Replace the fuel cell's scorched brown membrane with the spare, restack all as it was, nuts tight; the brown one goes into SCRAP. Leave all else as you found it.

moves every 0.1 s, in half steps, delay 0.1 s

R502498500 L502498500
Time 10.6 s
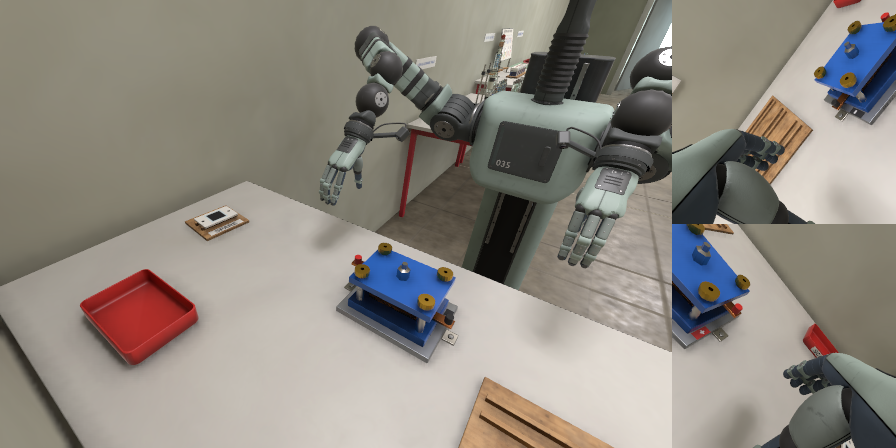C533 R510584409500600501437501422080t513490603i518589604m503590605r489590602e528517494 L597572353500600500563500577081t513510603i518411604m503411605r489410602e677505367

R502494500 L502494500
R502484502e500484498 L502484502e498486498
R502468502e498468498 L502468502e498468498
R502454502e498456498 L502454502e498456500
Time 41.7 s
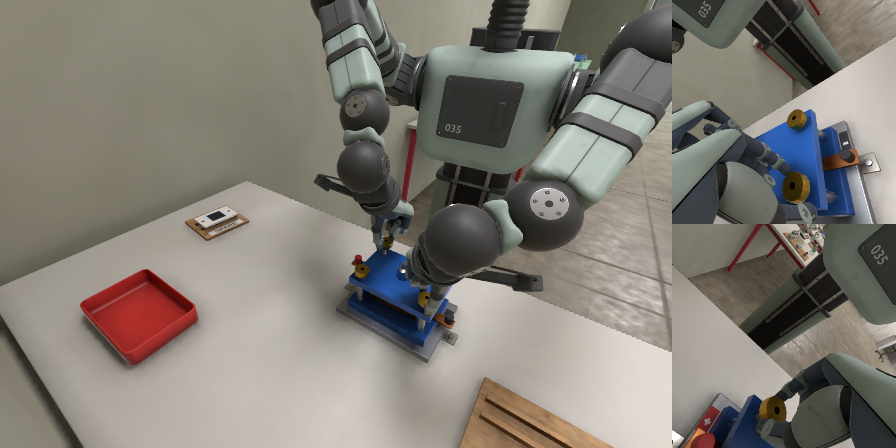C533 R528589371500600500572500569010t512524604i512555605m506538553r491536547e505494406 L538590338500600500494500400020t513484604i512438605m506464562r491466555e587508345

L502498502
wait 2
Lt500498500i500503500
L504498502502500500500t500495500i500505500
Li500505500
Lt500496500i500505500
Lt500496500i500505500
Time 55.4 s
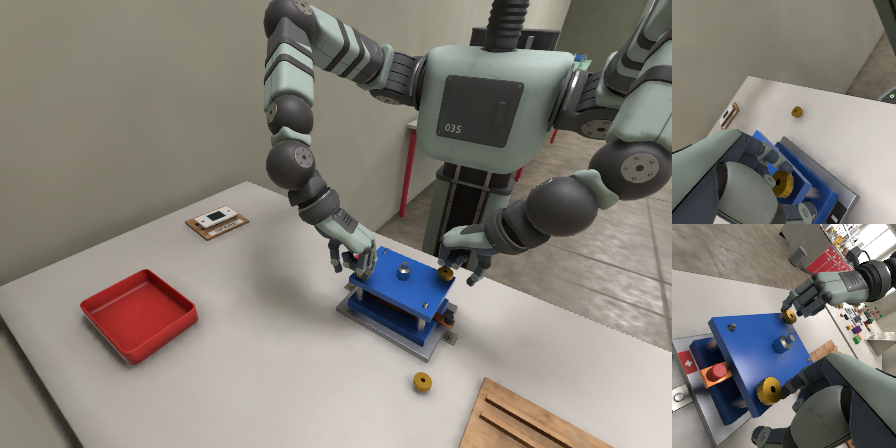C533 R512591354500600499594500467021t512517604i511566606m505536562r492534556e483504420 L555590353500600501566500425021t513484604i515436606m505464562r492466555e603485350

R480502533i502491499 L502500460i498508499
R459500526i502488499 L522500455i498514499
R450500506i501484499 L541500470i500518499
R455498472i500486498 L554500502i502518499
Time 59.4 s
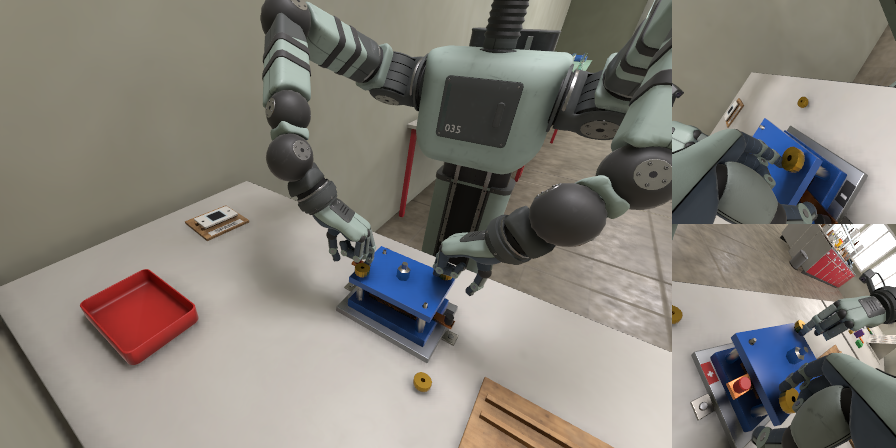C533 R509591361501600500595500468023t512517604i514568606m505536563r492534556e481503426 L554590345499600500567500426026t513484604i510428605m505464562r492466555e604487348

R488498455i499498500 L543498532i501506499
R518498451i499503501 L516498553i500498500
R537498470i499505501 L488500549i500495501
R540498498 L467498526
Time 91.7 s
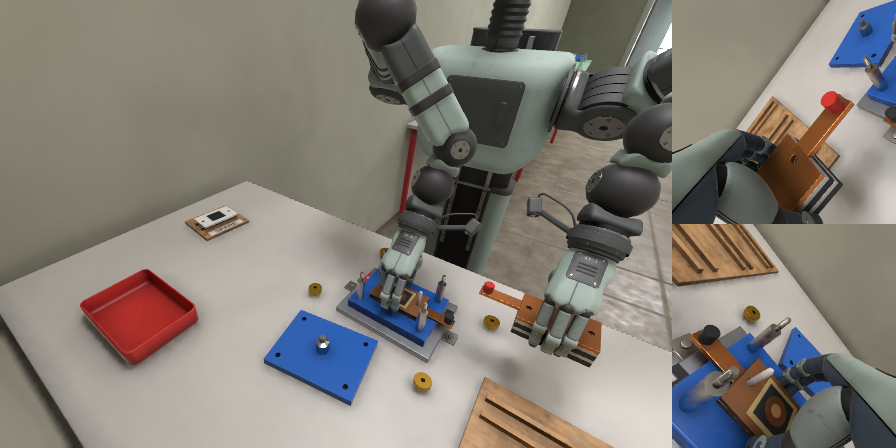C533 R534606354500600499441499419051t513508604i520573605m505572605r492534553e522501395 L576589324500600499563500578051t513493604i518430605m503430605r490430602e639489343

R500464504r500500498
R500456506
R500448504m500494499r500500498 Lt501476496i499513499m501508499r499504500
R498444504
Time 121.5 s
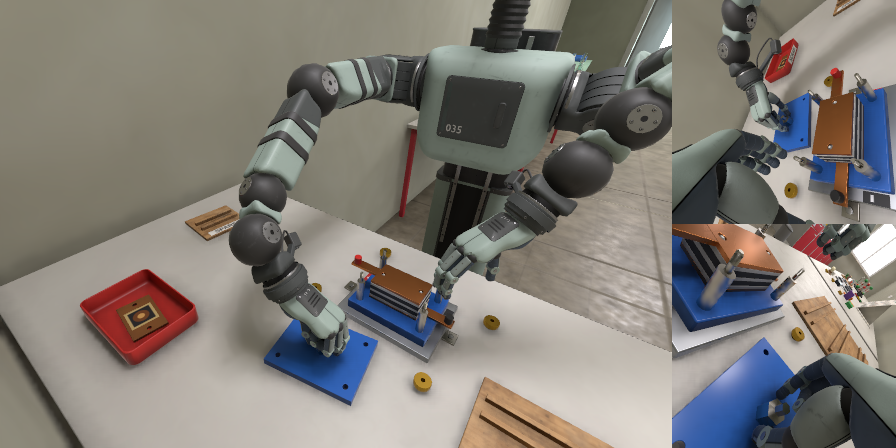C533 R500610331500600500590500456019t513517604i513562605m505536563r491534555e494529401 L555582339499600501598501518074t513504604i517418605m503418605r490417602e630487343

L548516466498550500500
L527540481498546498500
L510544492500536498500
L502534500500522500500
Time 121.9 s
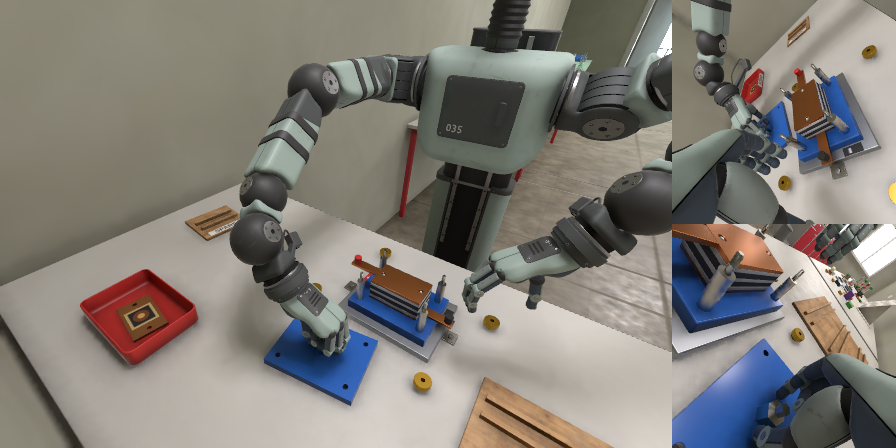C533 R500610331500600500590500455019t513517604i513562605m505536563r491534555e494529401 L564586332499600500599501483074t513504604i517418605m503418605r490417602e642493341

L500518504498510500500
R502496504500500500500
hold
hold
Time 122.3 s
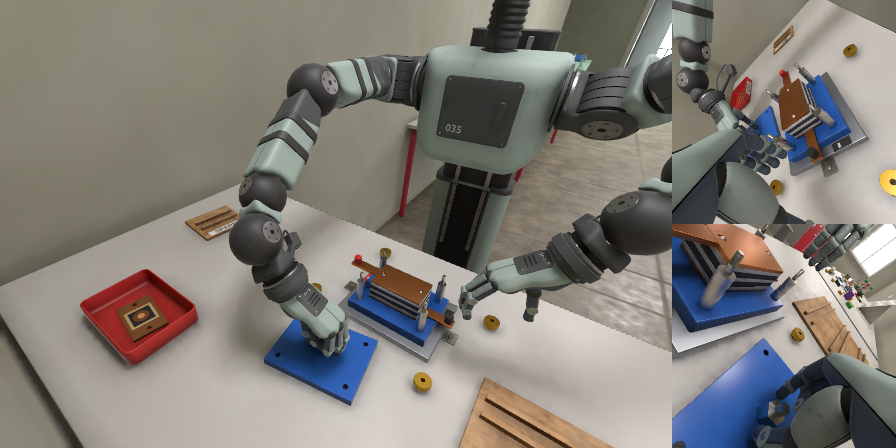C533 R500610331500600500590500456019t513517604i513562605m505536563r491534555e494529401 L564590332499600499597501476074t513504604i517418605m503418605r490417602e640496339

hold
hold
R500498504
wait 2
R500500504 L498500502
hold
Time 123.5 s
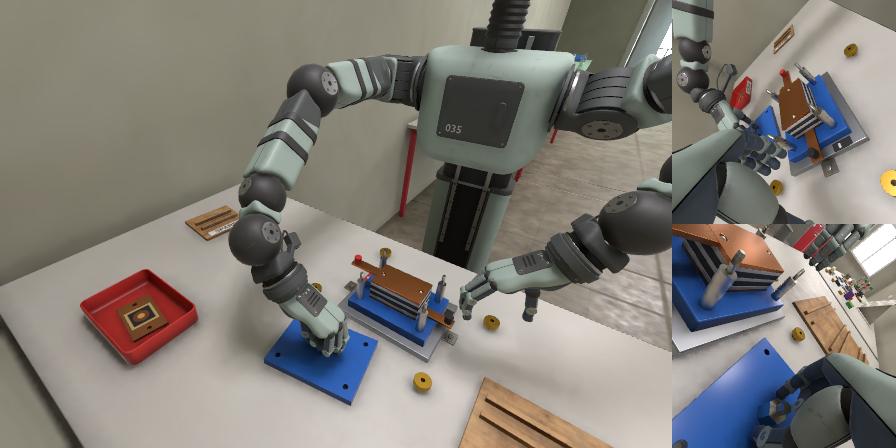C533 R500610331500600500590500456019t513517604i513562605m505536563r491534555e494529401 L563590332499600499597500476072t513505604i517416605m503425604r490421602e639496338

Lt500505499i497496499m502531462r502540461
Li498497499m501513472r502520462
Lm501504487
L500498502m500501495r500500492
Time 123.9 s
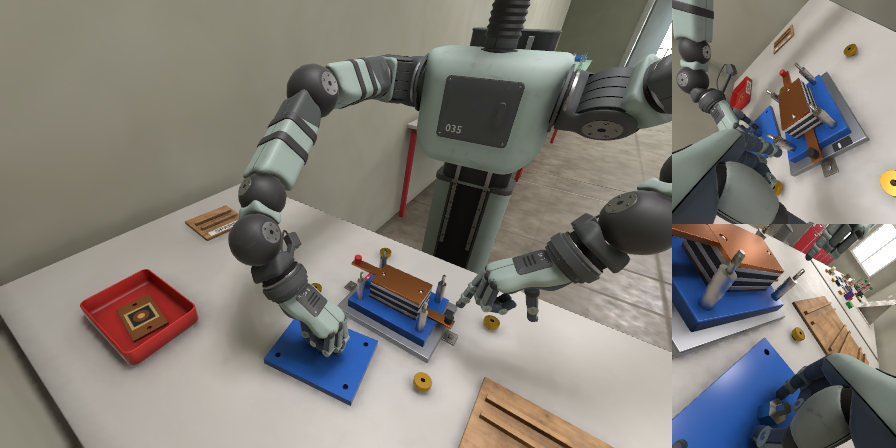C533 R500610331500600500590500455019t513517604i513562605m505536563r491534555e494529401 L563590332499600499597500476061t513511603i513411604m505463565r492467561e639496338

Lr500500496
Rt500503500i500497500 Lr500500498
Rt500505500i500496500
Ri500496500
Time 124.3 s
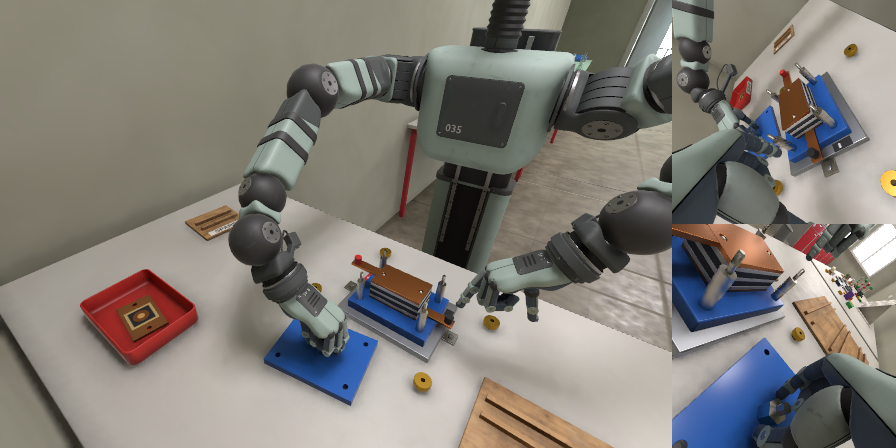C533 R500610331500600500590500456017t513519604i513560605m505536563r491534555e494529401 L563590332499600499597500476061t513511603i513411604m505464562r492466556e639496339

Rt500504500i500496500
Rt500504500i500496500
Rt500504500i500495500
Rt500499500i500495500
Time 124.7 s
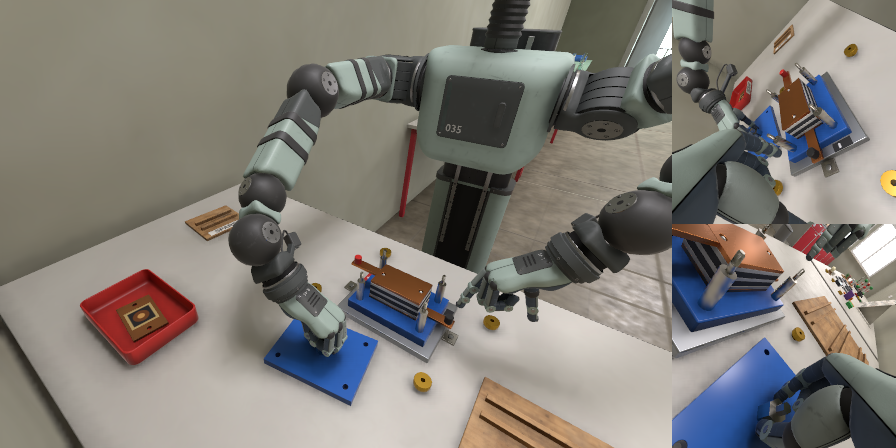C533 R500610331500600500590500456010t513523604i513556605m505536563r491534555e494529401 L563590332499600499597500476061t513511603i513411604m505464562r492467556e639496338

Ri500495500
Rt500503499i500497499
Rt501511498i502491497m500500498r501500498
Rt501518495i502485494m500500497
Rt502519494i503484493r500500497
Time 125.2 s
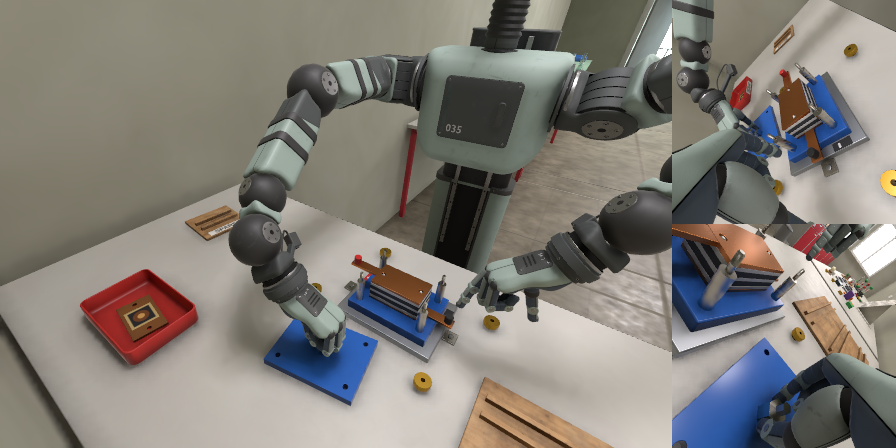C533 R500610331500600500590500455007t513524604i513552605m505537562r492534554e494529401 L563590332499600499597500476061t513511603i513411604m505464562r492467556e639496338

R502490504i503483493m500500497
R502478504r500500498
R500456502500502500500m500500497r500500498
R500430502500504500500r500500498
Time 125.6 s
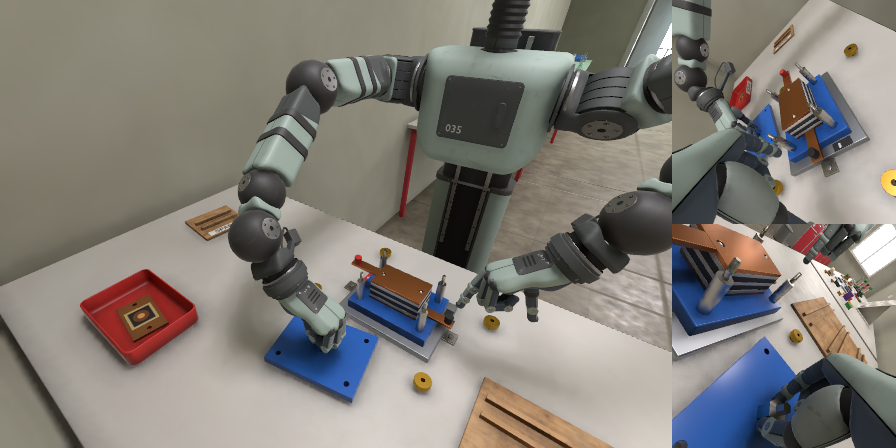C533 R500608331500600500589500455006t513525604i513551605m505537558r492534552e494528402 L563590332499600499597500476061t513511603i513411604m505464562r492467556e639496339

R508412508500506500500
R519406517500508500500m500500497r500500498
R539418530500508500500e496416534
R562438545500508500500e498418540
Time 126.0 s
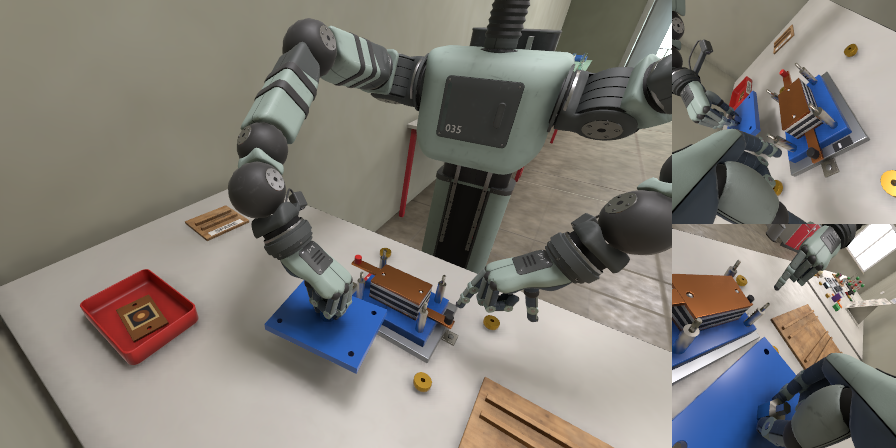C533 R503590333500600500587500451006t513525604i513551605m505537555r492534549e493513405 L563590332499600499597500476061t513511603i513411604m505464562r492467556e639495339

R577454558500508500500m500501498r500501498
R583462560500508500500
R585464560500508500500
R583468560502508500500
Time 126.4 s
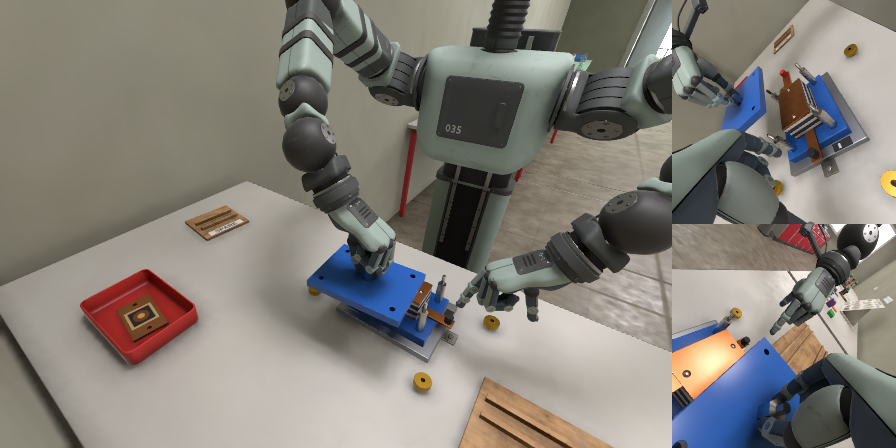C533 R519581344500600500584500446007t513525604i513551605m505538553r491535547e494495415 L563590332499600499597500476061t513511603i513411604m505464562r492467556e640496339

R572482553502506498500t502518494i503484494r500501500
R556506541500506498500
R535524526500506500500
R515532513500504500500
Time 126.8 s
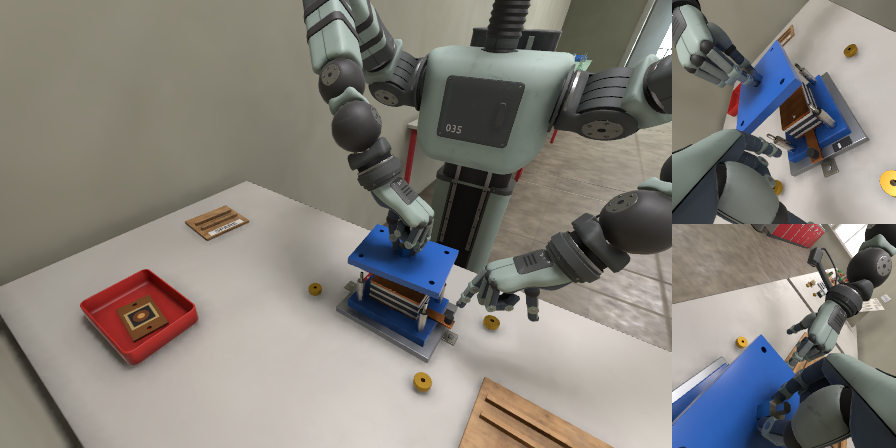C533 R533579354500600500581500442006t513526604i515552605m505538553r491536547e497486420 L564590332499600499597500476061t513511603i513411604m505464562r492467556e639496339

R504526506
hold
hold
hold
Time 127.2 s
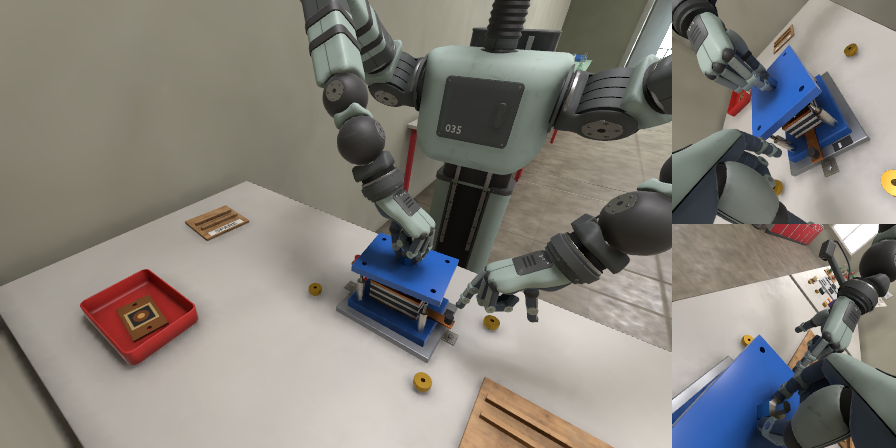C533 R534584354500600500580500441006t513526604i515552605m505538553r491536547e497488418 L563590332499600500597500476061t513511603i513411604m505464562r492467556e639496338

hold
R500498502500502500500
R498502500498508500500
R498506502496512500500
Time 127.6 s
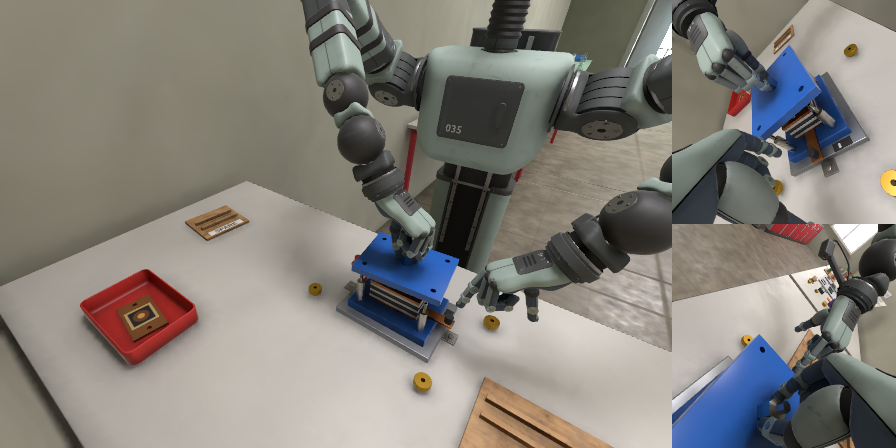C533 R534584354500600500580500440006t513526604i515552605m505538553r491536547e497488418 L563590332499600499597500476061t513511603i513411604m505464562r492467556e639496339

R498508502496510500500t504518494
R500508502498506500500
R500508502
R500510502498502500500
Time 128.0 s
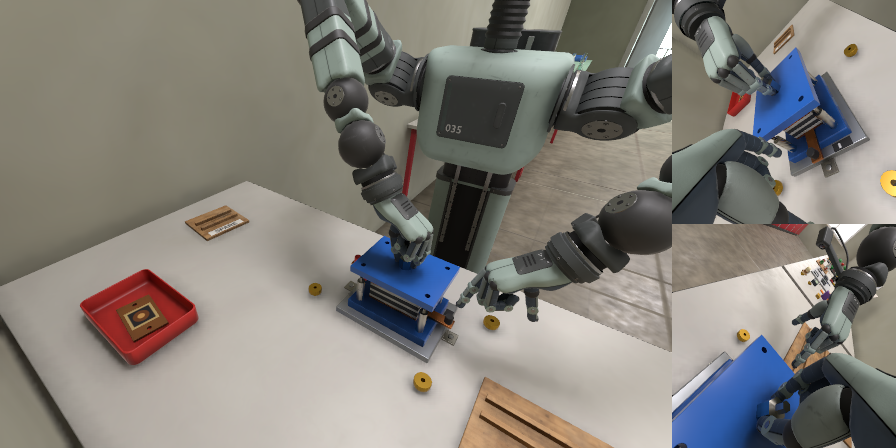C533 R534586354500600498576499435006t514526604i515552605m505538553r491536547e496489418 L563590332499600499597500476061t513511603i513411604m505464562r492467556e639496339

R500510502498502500500
R500508502
R500510502500502500500
R500508502
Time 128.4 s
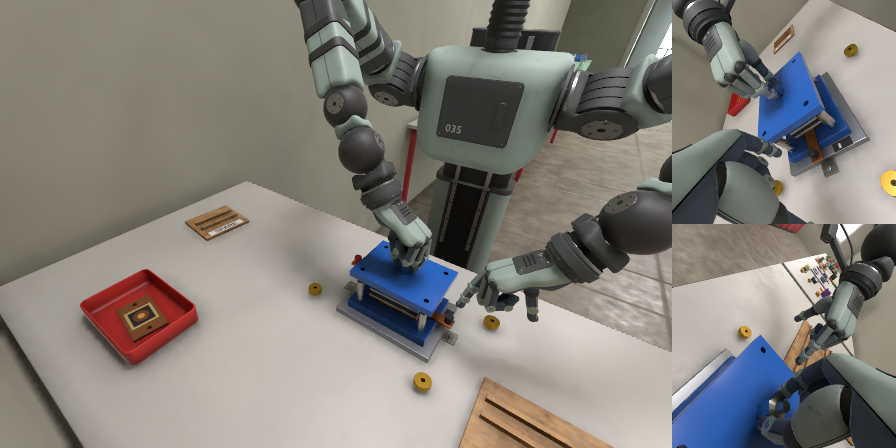C533 R534589354500600498575499434006t514526604i515552605m505538553r491536547e496490417 L563590332499600499597500476061t513511603i513411604m505464562r492467556e639496339

R500508504
R500508502
R500512502
R500508502
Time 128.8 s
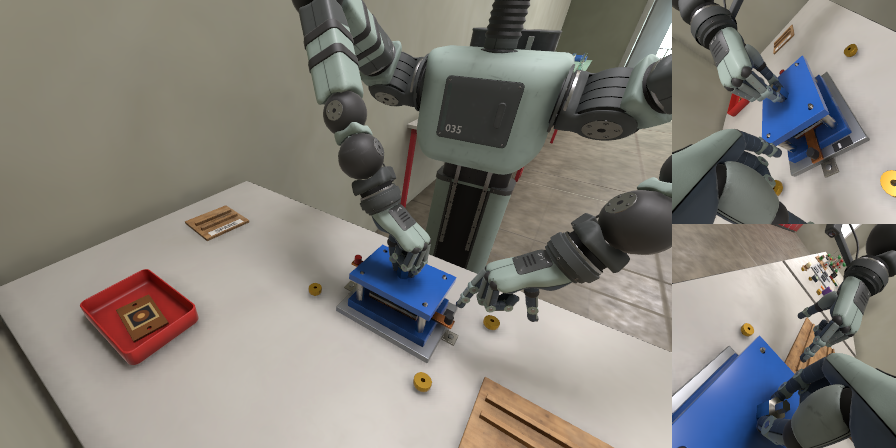C533 R534591354500600498575499433006t514526604i515552605m505538553r491536547e496492416 L563590332499600499597500476061t513511603i513411604m505464562r492467556e639496339

hold
hold
R500502502t502510497i500490497 L488502495t500497501i500508502
R500504502t500501500i500499500 L473508487t500494502i500512502
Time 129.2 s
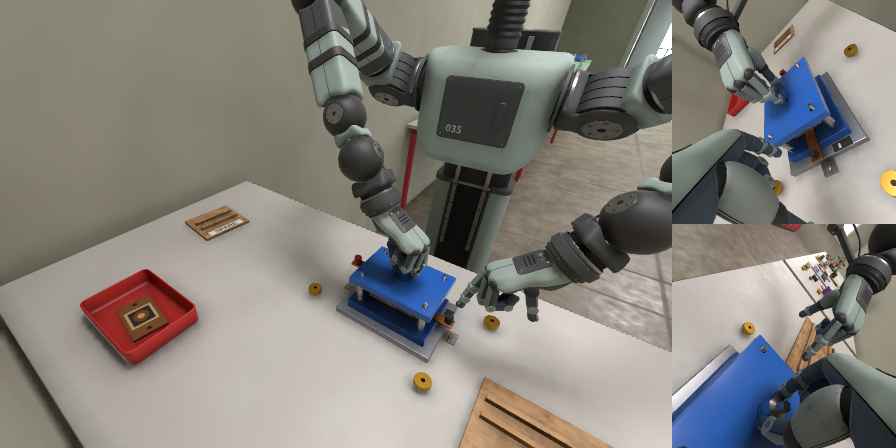C533 R534592354500600498575499433006t514526604i515552605m505538553r491536547e496492415 L563590332499600499597500477061t513511603i513411604m505464562r492467556e639496339

R500502502t500499500i500501500 L447514474t500491501i500514501
R500498502 L426520463t500489501i500512500
R500486502t501500500i500501500 L414524456t500489500i500510500
R500472504t500499500 L412530456t500490500i500504500
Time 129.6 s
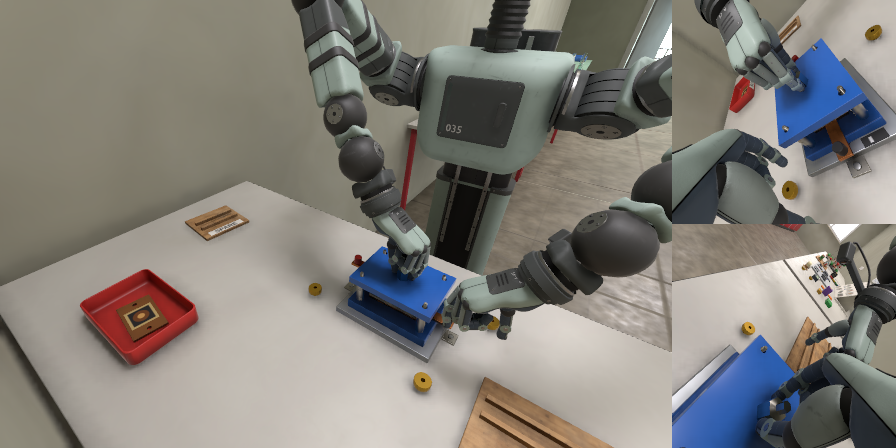C533 R534592354500600498575499433009t513524605i515554605m505538553r491536547e496493415 L551594326500600500597500476041t513500605i513428605m505464562r492467556e629499336

R500458504t501496500i501504500 L426542465t500491500i500503500
R502450506500496500500t500492500i500509500m500499504r500499504 L447554474t500497500i500506500r500500499
R503452520500488500500t499490500i498511500m500500505r500498505 L473548487t500503500i500501500r500499500
R502466538500482500500t499491500i498510500m500500505r500498505e491482532 L492536496498500500500t500501500
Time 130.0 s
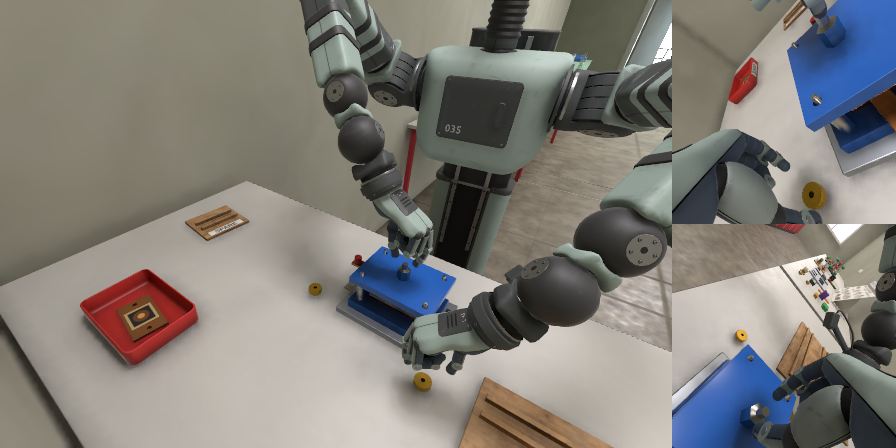C533 R533583355500600498576499435017t514518605i515560606m505537555r492535549e497488419 L536603318500600500597500476030t513491605i513434606m505464562r492466555e612510333

R501496562500478500500i498506500m500500505r500499504e481494529 L500518500t500498500
R500528582502476500500m500499504r500500503e477504521 Lt500498500
R498546594502474500500m500499503e475510517 L500500502t500497500r500501500
R499552598502474500500m500500502e475516513 Lt500495499i500507499
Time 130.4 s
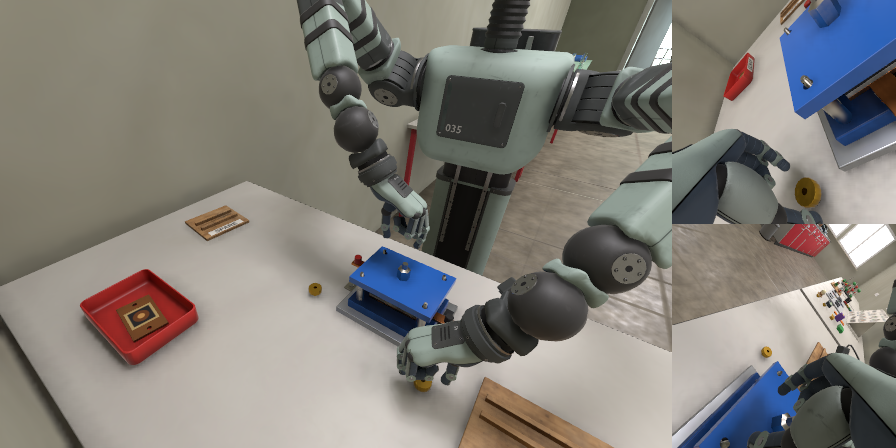C533 R534584368500600498586499448028t513511605i513567606m505537561r492534554e494485425 L536607318500600499597500476031t513491605i513432605m505464562r492466556e610514332

R501552600502474500500r500500501e475518511 Lt500486498i501516498m500500498r500500497
R502554596502474500500e476522505 Lt500500499i500499500m500499500r500500499
R500564582502474502500e476536489 Lt500502500m500500501r500500501
R499572560502476502500e481548471 L502498502t499506501
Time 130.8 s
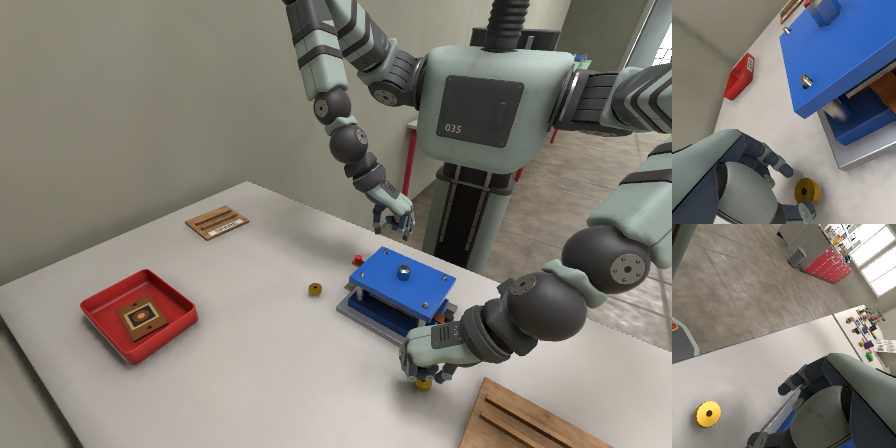C533 R534596389501600499594499466028t513511605i513568606m505537562r492534555e488489428 L536607318500600499597500476021t513485604i513439605m505463562r492466554e610514332

R500560534500484500500e489544467 Lr500500501
R501542512500490500500e495534474 Lt500502500
R502520504
R502506502
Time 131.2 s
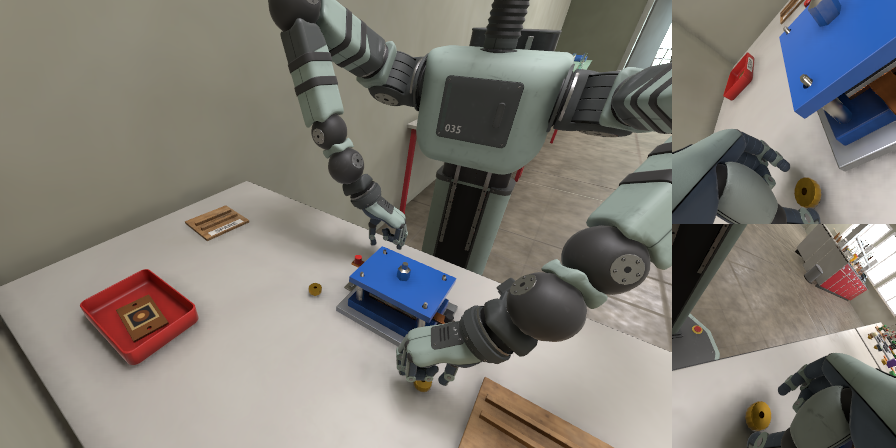C533 R534608395500600500597500476028t513511605i513568606m505537562r492534555e486497423 L536607318500600499597500476028t512489605i513433605m505464563r492466556e610514332

hold
hold
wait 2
R502498498
hold
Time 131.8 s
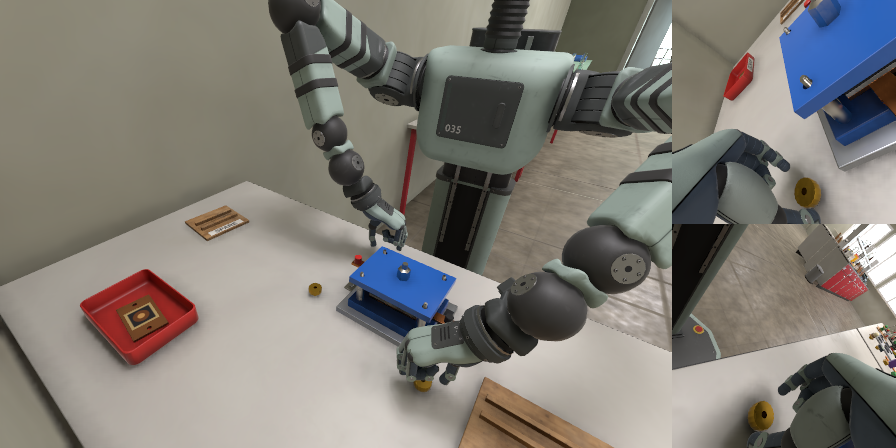C533 R534608395500600500597500476028t513511605i513568606m505537562r492534555e485498422 L536607318500600499597500476029t513489604i513433605m505464563r492466556e610514332

hold
hold
R500508504t500504500i500496500 L502508500t500496500i500503500
R498516504t500505500i500495500 L504516500t500495500i500505500
R498520504t500505500i500495500 L504520500t500495500
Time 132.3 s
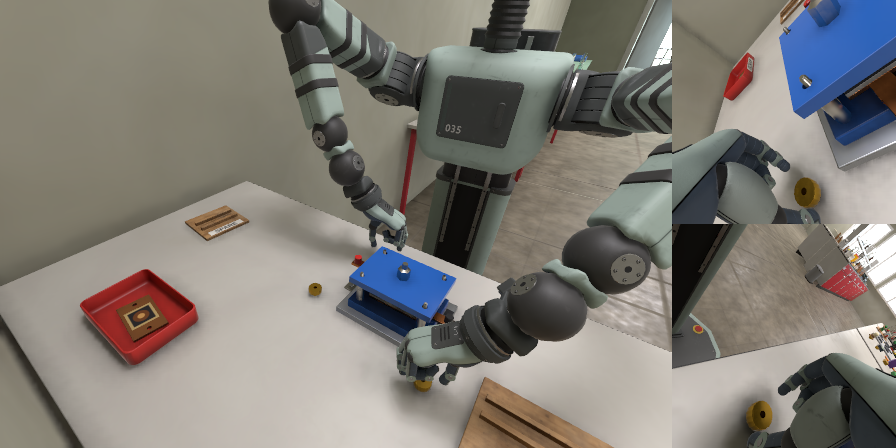C533 R534608395500600500597500476027t513512605i513567606m505537562r492534555e485498422 L536608318500600499597500476028t513489604i513433605m505464563r492466556e610514332

R500520502t500505500i500494500 L502518500t500495500i500505500
Rt500504500i500494500 Lt500496500i500505500
Rt500504500i500494500 Lt500496500i500505500
R502500502t500505500i500494500 L500498502t500496500i500505500
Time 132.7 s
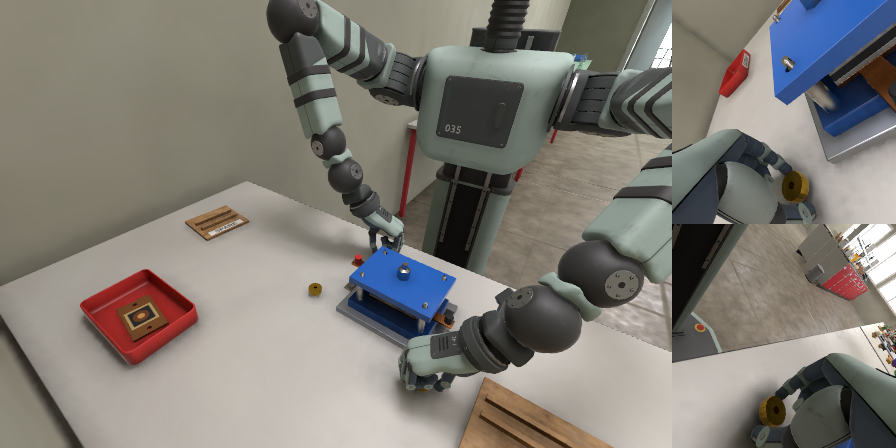C533 R533612395500600500597500476018t513518605i513560606m505537562r492534555e485502420 L536612318500600499597500476019t513483604i513440605m505464563r492466556e609517332

R502500502t500505500i500493500 Lt500496500i500505500
Rt499505500i500493500 Lt500496500i500505500
Rt500504499i501495498 Lt500496500i500503500
Rt501510497i502490496m500500498r500500498 Lt500496499i500505499m500500499
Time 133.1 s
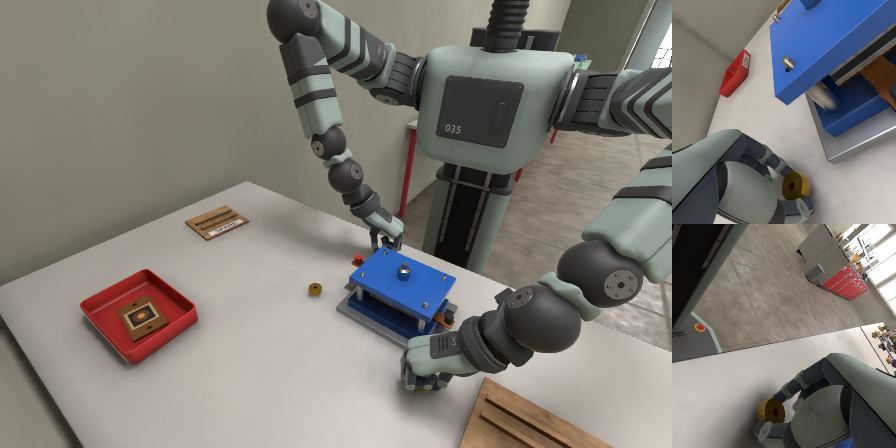C533 R534612395500600500597500476012t513520605i513555606m505537562r492534555e485502420 L536612318500600499597500476013t513479605i513444606m505464563r492466556e609517332

R500498502t501516495i502486494m500500497 L502496502t500491498i501510497m500500498r500500498
R500486502500496500500r500500497 L502484502500496500500t501486496i502514495m500500497
R500468500500486500500i502486496m500500497 L502468502500490500500r500500497
R500446490500464500500r500500498 L502440510500472500500t501485496i502514496m500500497e524458505
